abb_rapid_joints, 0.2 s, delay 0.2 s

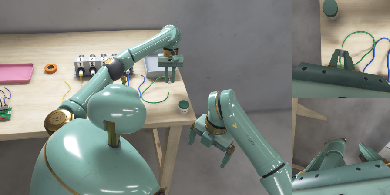R joints 156 51 -82 119 -98 141 -156, 390 -211 181, 0 1 -100, 0 -100 -1, 110. L joints 123 16 -75 39 157 -144 -54, 691 170 67, -16 -23 -96, -64 77 -7, 18. Torso joints 96. Camera -149 -400 908, 55 47 -69, 68 -74 5
T_ROB_R: MoveAbsJ [156.1,51.2,-82.4,119.0,-98.4,140.9,-156.4], vmax, fine, tool0;
T_ROB_R: g_MoveTo 110.0;
T_ROB_L: MoveAbsJ [122.9,15.9,-75.3,39.5,156.6,-144.2,-54.4], vmax, fine, tool0;
T_ROB_L: g_MoveTo 18.0;
Set_torso [96.4];

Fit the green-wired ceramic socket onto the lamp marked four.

T_ROB_L: MoveAbsJ [124.3,15.8,-76.1,38.7,159.3,-146.2,-53.0], vmax, fine, tool0;
T_ROB_L: g_MoveTo 0.0;
